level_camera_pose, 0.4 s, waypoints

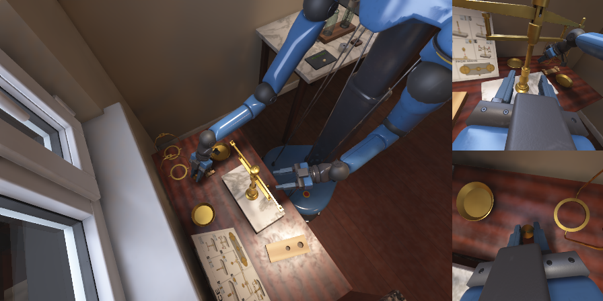R -208 994 406, -35 83 -43, -77 0 64, 25. L 150 845 323, -97 21 -6, -6 0 100, 50. Base. Camera 1054, -6 88 48, 100 6 0
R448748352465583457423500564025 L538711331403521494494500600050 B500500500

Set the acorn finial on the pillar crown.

R459713366488583446403501523000
